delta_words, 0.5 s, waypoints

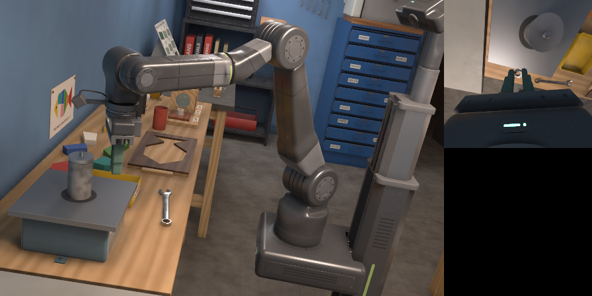R -167 443 1000, 0 100 0, -32 0 95, 16. Base. Camera 648, 5 34 94, 99 -16 0

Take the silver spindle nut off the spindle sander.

R right 1 down 74 tipaway 0 close 9 B500500500
